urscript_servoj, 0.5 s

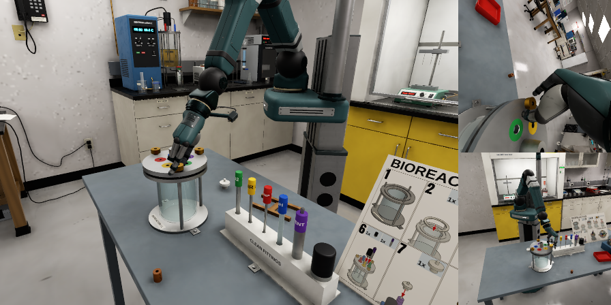R joints -56 37 112 -12 -28, 383 479 204, 32 -4 -95, 20 98 3, 25, tips 15 21 124, 13 79 129, 6 44 74. Torso joints 738. Base. Camera 206 1105 478, 7 -93 -35, -100 -8 1
servoj([-0.9819, 0.6494, 1.9592, -0.2084, -0.4945])
rq_move(188)
set_thumb([0.015, 0.021, 0.124])
set_index([0.013, 0.079, 0.129])
set_middle([0.006, 0.044, 0.074])
set_torso([0.738])
set_base([0.000, 0.000, 0.0000])

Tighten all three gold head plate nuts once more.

rq_move(171)
set_thumb([0.016, 0.028, 0.124])
set_index([0.014, 0.101, 0.125])
